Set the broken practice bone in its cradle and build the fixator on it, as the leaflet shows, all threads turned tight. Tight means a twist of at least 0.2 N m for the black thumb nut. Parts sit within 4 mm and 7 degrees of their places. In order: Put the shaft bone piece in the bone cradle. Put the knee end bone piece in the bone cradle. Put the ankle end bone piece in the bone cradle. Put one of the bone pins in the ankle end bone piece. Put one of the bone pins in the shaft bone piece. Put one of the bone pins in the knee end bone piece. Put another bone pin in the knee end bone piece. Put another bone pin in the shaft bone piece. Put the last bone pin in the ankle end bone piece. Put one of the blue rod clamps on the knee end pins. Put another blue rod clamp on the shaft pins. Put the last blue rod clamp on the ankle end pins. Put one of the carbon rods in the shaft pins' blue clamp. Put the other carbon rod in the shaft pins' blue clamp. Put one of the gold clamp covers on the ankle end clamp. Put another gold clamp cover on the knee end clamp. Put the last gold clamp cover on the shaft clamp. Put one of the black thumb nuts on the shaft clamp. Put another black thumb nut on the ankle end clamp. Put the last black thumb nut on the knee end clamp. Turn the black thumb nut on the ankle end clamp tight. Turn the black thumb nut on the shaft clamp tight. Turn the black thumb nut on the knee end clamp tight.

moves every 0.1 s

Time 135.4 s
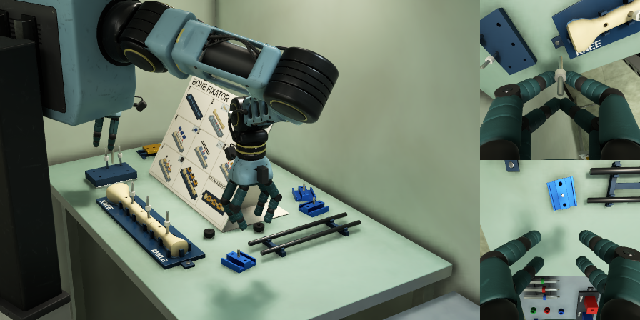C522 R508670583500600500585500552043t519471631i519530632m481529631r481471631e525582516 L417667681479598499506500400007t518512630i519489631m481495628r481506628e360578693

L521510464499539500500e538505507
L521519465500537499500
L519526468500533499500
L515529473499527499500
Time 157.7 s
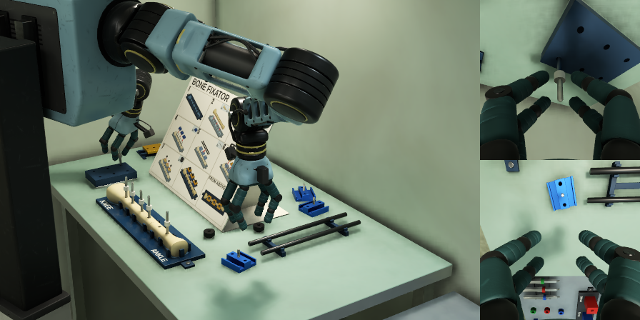C522 R508670583500600500585500552043t519471631i519530632m481529631r481471631e525583516 L416688723463591520452500412022t518519631i519481631m481481631r481519631e381587694

Lt500495500i500505500m500505500r500495500
Lt500497500i500505500m500505500r500496500
Lt500500499i500500499m500505500
Lt500496498i500506497m500505498r500495498
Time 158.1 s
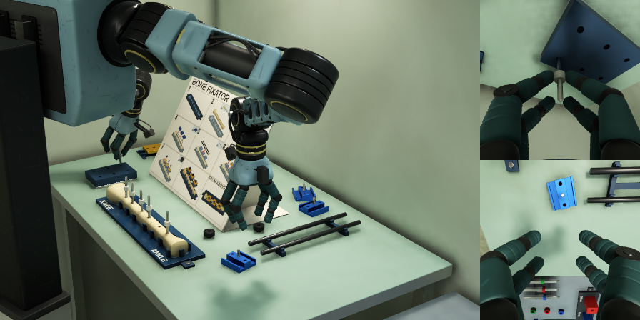C522 R508670583500600500585500552043t519471631i519530632m481529631r481471631e525583516 L416688723463591520452500412010t518513631i519486632m481487631r481511631e381587694

Lt500491496i500513494m500510495r500489495
Lt500487495i500520491m500516492r500483491
L499497499t500487495m500514493
L499491499i500519491
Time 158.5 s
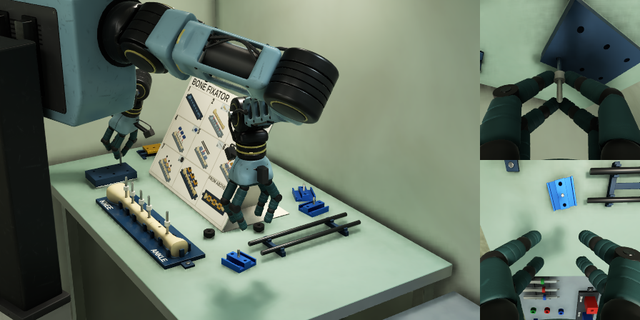C522 R508670583500600500585500552043t519471631i519530632m481529631r481471631e525583516 L416688723463591520452500412007t518511630i519488631m481493628r481505628e381587694

L499484499
L500476499
L507472495500501500500
L520469487500503501500
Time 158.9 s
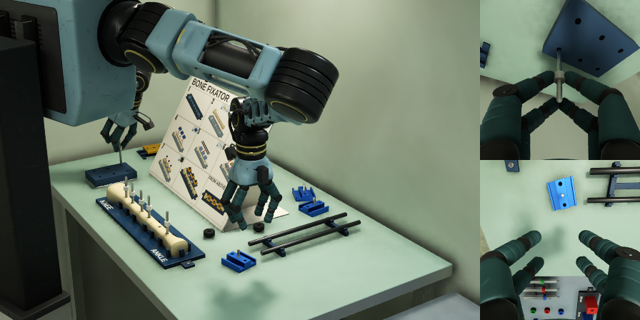C522 R508670583500600500585500552043t519471631i519530632m481529631r481471631e525583516 L416681723463591520452500412007t518511630i519488631m481493628r481505628e379583695

L535475475500505501500
L548484465500507500500
L554493457500509500500
L555498451500509500500
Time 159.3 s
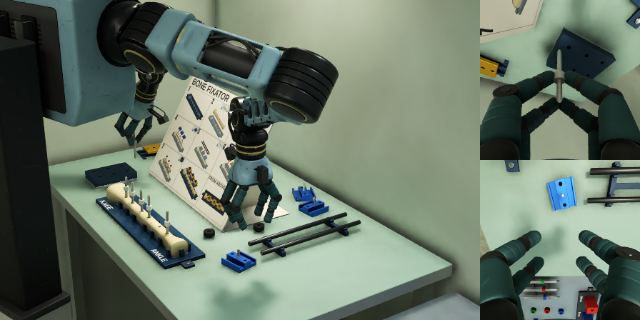C522 R508670583500600500585500552043t519471631i519530632m481529631r481471631e525583516 L430675714465591523446500416007t518511630i519488631m481493628r481505628e387581695

L551499446500510500500e546505489
L547500443499510500500e543503487
L541499439499510500500
L536500436499510500500
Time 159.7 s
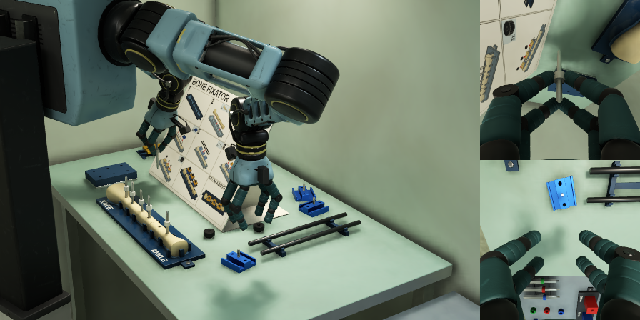C522 R508670583500600500585500552043t519471631i519530632m481529631r481471631e525582516 L447675695467590527436500423007t518511630i519488631m481493628r481505628e401583691

L531500433500511499500
L525500431500511499500
L518499429500511499500
L512499427499510500500
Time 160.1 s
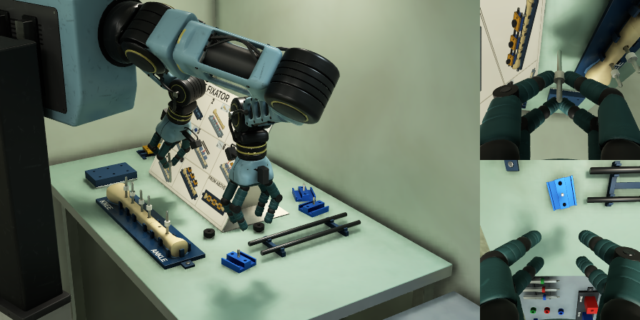C522 R508670583500600500585500552043t519471631i519530632m481529631r481471631e525583516 L456675672471590531427500431007t518511630i519488631m481493628r481505628e413585684

L505500426499510500500
L500500426499510500500
L494500427500509500500
L490500429500509500500
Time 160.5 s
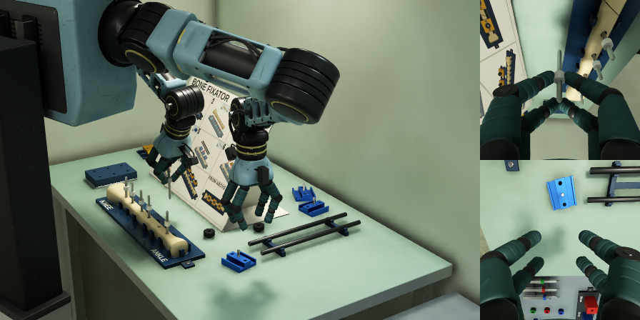C522 R508670583500600500585500552043t519471631i519530632m481529631r481471631e525583516 L458675648474590534420500440007t518511630i519488631m481493628r481505628e423589675

L488503438500508500500
L488508449499506500500
L490510466499504500500
L494507482
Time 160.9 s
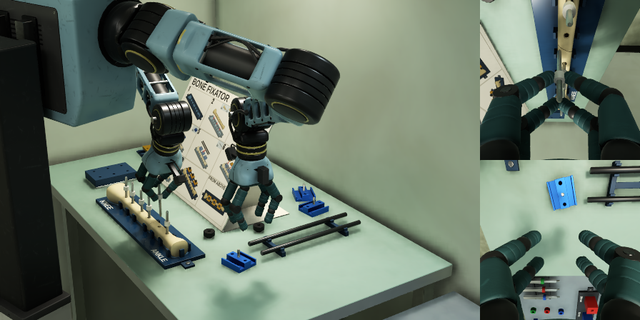C522 R508670583500600500585500552043t519471631i519530632m481529631r481471631e525583516 L454677629477590536415500447007t518511630i519488631m481493628r481505628e429593667

hold
hold
L499500500
hold
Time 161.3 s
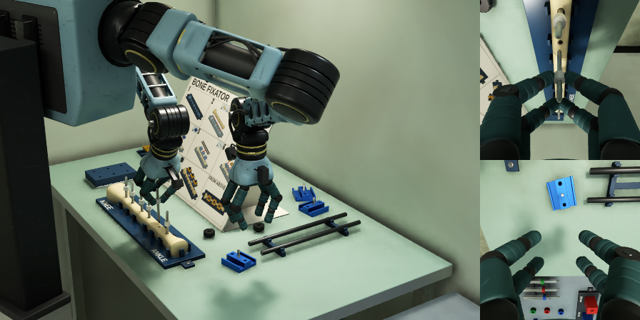C522 R508670583500600500585500552043t519471631i519530632m481529631r481471631e525583516 L454678628477591536415500447007t518511630i519488631m481493628r481505628e430594666

hold
L499501498
L499503497501500500500
L500505497
L500505497
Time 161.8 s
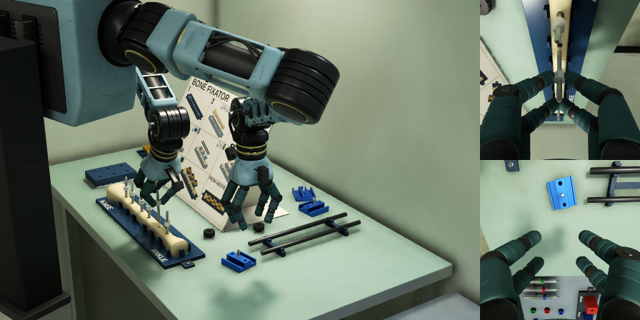C522 R508670583500600500585500552043t519471631i519530632m481529631r481471631e525583516 L454679627477590537415500447007t518511630i519488631m481493628r481505628e430594665

L499504498501500500500
L499504498
L498503499
L499503500
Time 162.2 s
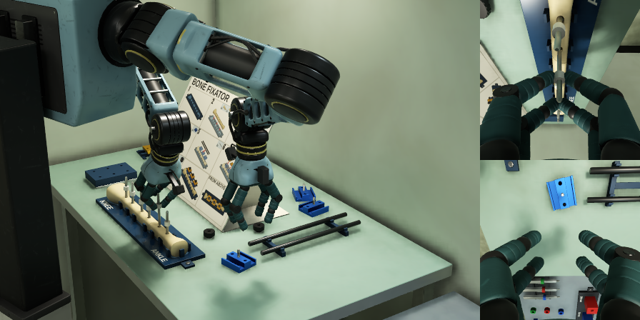C522 R508670583500600500585500552043t519471631i519530632m481529631r481471631e525583516 L454680626477590537415500447007t518511630i519488631m481493628r481505628e431595663

L498503500
L499504500
hold
L499503500
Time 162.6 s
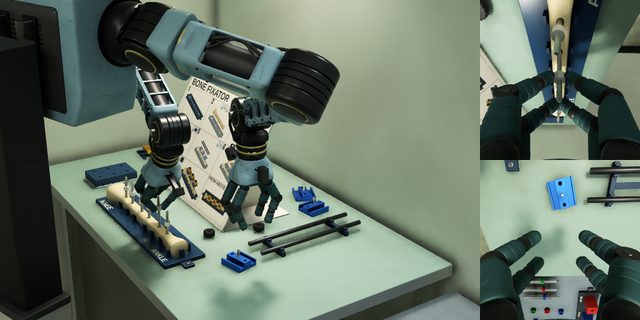C522 R508670583500600500585500552043t519471631i519530632m481529631r481471631e525583516 L454681626477590537415500447007t518511630i519488631m481493628r481505628e431596663

hold
hold
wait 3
L498500500
hold
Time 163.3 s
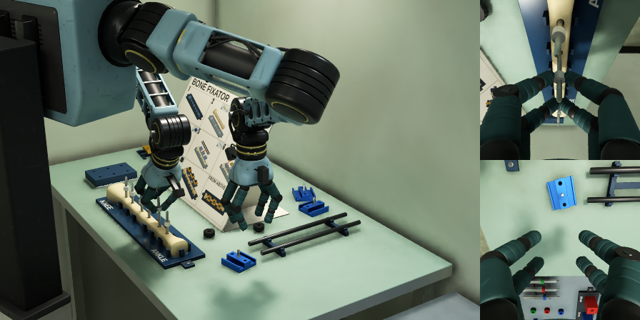C522 R508670583500600500585500552043t519471631i519530632m481529631r481471631e525583516 L454682626477590537415500447007t518511630i519488631m481493628r481505628e431596663

L497500501
L498499501
hold
hold
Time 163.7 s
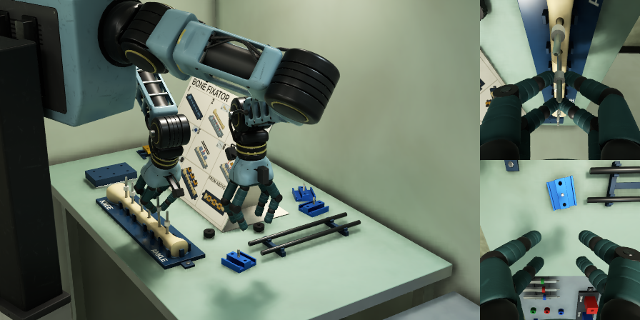C522 R508670583500600500585500552043t519471631i519530632m481529631r481471631e525583516 L454682627477590537415500447007t518511630i519488631m481493628r481505628e431596663

hold
L499502500
L499505500500500501500
L499508500499500501500
L499510500499500501500
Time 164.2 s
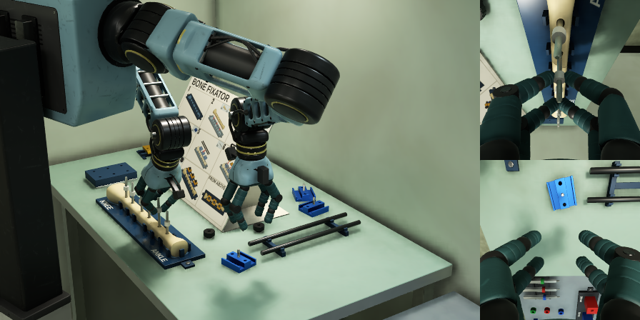C522 R508670583500600500585500552043t519471631i519530632m481529631r481471631e525583516 L454683627476590537415499447007t518511630i519488631m481493628r481505628e431597662

L499510500499500501500
L499509500499500502500
L499507500
L499505500499500501500
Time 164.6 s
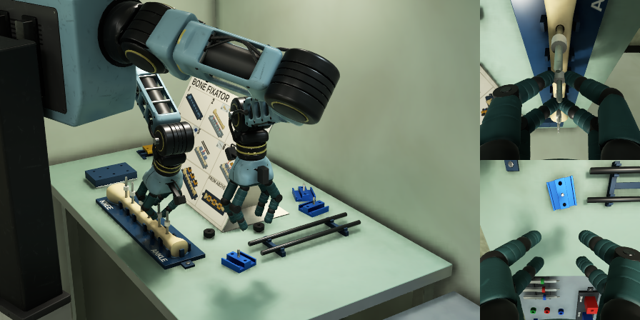C522 R508670583500600500585500552043t519471631i519530632m481529631r481471631e525583516 L454687627474590536415497447007t518511630i519488631m481493628r481505628e430599661

hold
hold
hold
Rt500488500i500511500m500512500r500488500 Lt500494497i500510496m500506497r500494497
Rt500486500i500513500m500514500r500486500 Lt501500500i500501500m500499500r500499500
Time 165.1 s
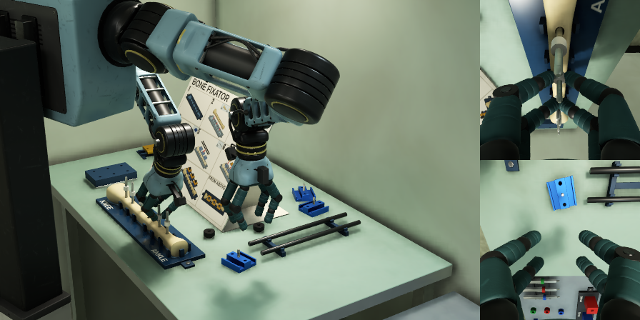C522 R508670583500600500585500552046t519469631i519531632m481530631r481469631e525583516 L454687627474590536415496447007t518511630i519487631m481493628r481505628e430599661

Lt500502500i500498500m500498500r500502500
Lt500504500i500496500m500496500r500504500
Lt500507500i500493500m500493501r500510501
L499500500t500507500i500493500m500492502r500511502
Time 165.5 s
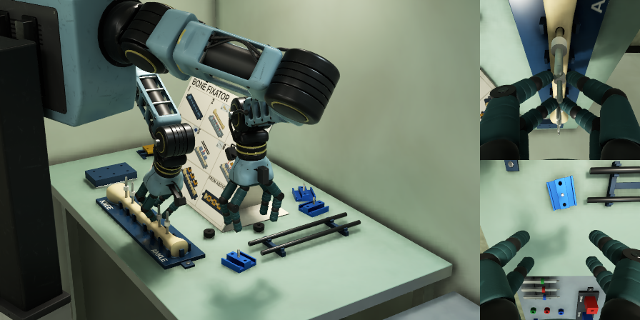C522 R508670583500600500585500552069t519457631i519542632m481542631r481458631e525583516 L454687627474590536415496447016t519515630i519484631m481489629r481509628e430599661

Li500496500m500492502r500510502
hold
L498495500m500496501r500504501
L498487500r500503501
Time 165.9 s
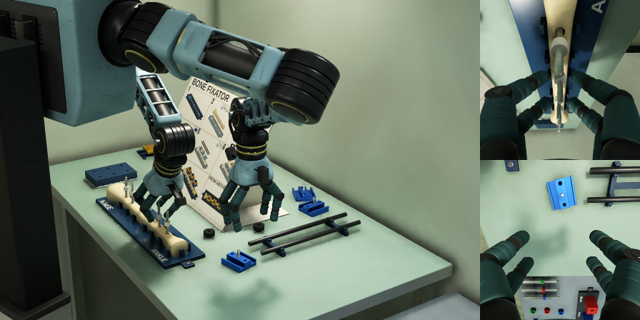C522 R508670583500600500585500552069t519457631i519542632m481542631r481457631e525583516 L454687627474590536415496447024t519520631i519480631m481482631r481518630e430599661

L498477500
L498468500
L495464508499500499500
L490463521497500498500
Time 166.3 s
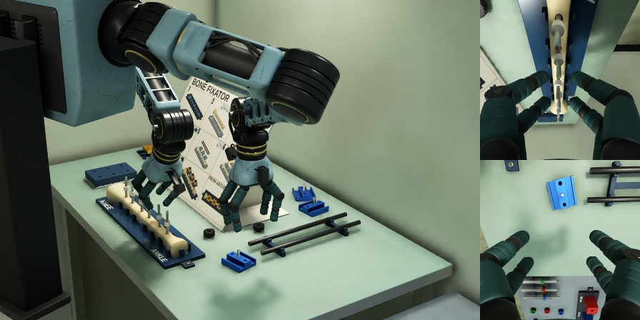C522 R508670583500600500585500552069t519457631i519542632m481542631r481457631e525583516 L454678627475590535415497447025t519520631i519480631m481481631r481520631e430594665

L484470537495500496500e470476544
L479481551493499495500
L476491559492499494500
L474497563492499494500
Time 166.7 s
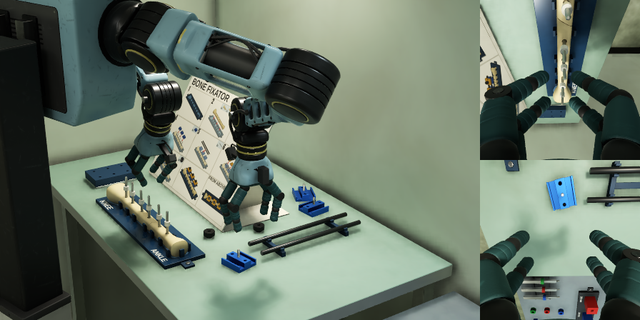C522 R508670583500600500585500552069t519457631i519542632m481542631r481457631e525583516 L449670642480594528415497447025t519520631i519480631m481481631r481520631e418586681

L474499563492500494500
L474499562492500494500
L474499562492500494500
L474499562492500494500
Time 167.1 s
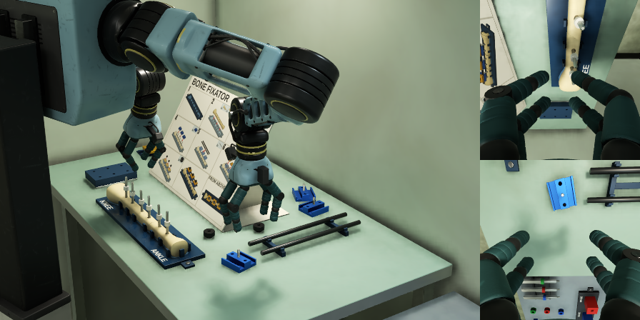C522 R508670583500600500585500552069t519457631i519542632m481542631r481457631e525582516 L441670663487597519415498447025t519520631i519480631m481481631r481520631e395579693

L474499563492500493500
L474500563491499493500
L474500562492499493500
L475500559492500494500
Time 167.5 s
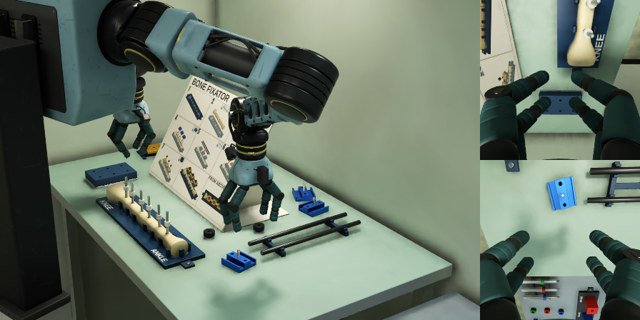C522 R508670583500600500585500552069t519457631i519542632m481542631r481457631e525582516 L433670684494600508415499447025t519520631i519480631m481481631r481520631e373576696

L478499553493500495500
L482499544494500496500
L487499531496500497500
L493499517
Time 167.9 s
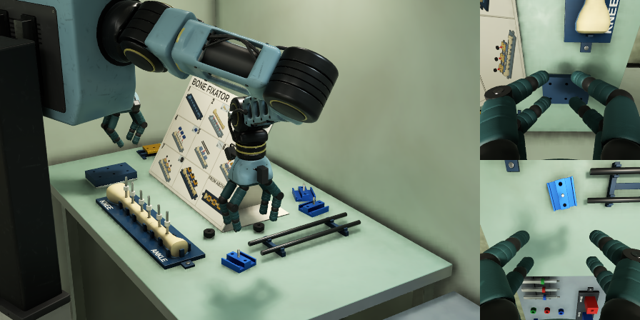C522 R508670583500600500585500552069t519457631i519542632m481542631r481457631e525582516 L427670699500600500415500447025t519520631i519480631m481481631r481520631e362575694

L496500506500500499500
hold
L499500499
hold
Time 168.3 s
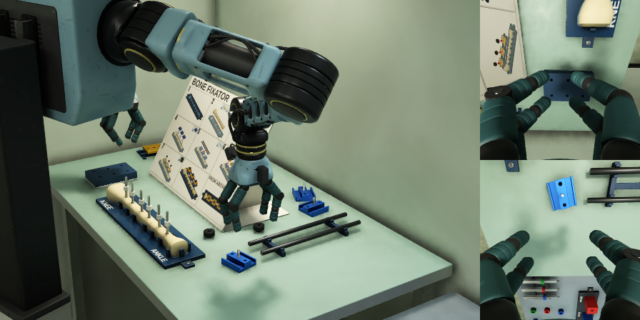C522 R508670583500600500585500552069t519457631i519542632m481542631r481457631e525582516 L426670701501600500415500447025t519520631i519480631m481481631r481520631e361575694

hold
hold
L500499499
R500499499
hold
L500500499
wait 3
B500500501
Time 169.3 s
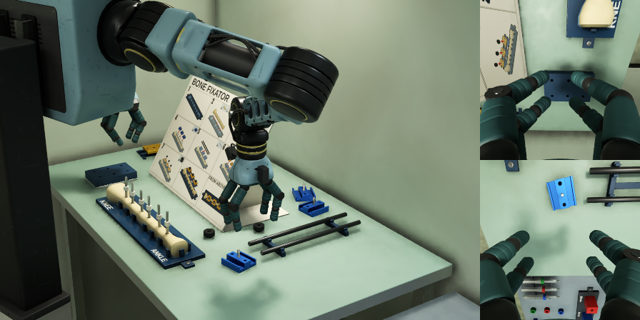C522 R508670583500600500585500552069t519457631i519542632m481542631r481457631e525582516 L426670701500600500415500447025t519520631i519480631m481481631r481520631e361575694

B503498510
B509496526
B515493544
B520491557
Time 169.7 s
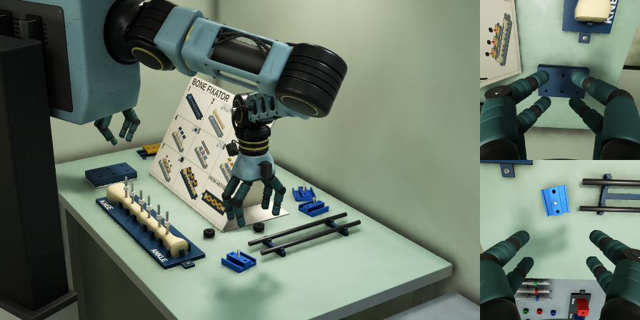C522 R510670590500600500581500558069t519457631i519542632m481542631r481457631e532582525 L421670703501600500419501441025t519520631i519480631m481481631r481520631e357575692

B522490565
B523491566
R499500499 B521491561
B517493550
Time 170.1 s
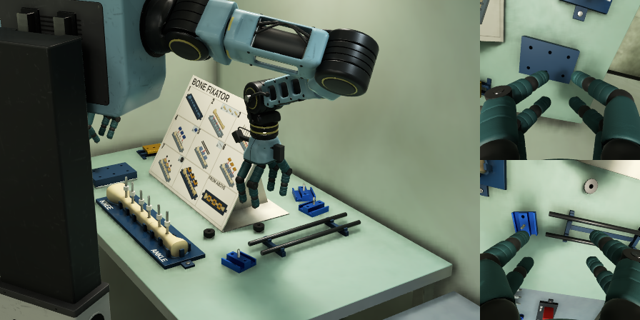C522 R515670614500600500569500572069t519457631i519542632m481542631r481457631e548582553 L407670708500600500431500427025t519520631i519480631m481481631r481520631e345575685

B511495534
hold
hold
hold
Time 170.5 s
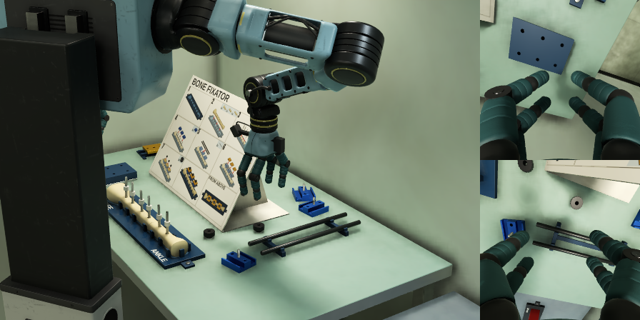C522 R515670621500600500565500576069t519457631i519542632m481542631r481457631e552582562 L401670709501600500436500423025t519520631i519480631m481481631r481520631e341575682

R501487501500501500500 B500500501
R502474506500502500500
R504457511500503500500
R505445513500504501500
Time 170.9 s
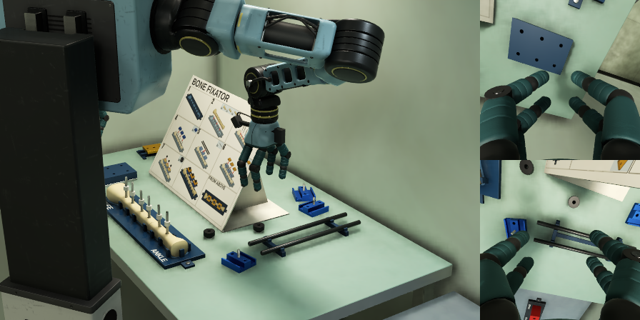C522 R516663623500600500566500575069t519457631i519542632m481542631r481457631e552580562 L401670709500600500436500423025t519520631i519480631m481481631r481520631e341575682

R506436514501505501500
R507431515501506501500
R507430517501507500500
R508430519500507501500
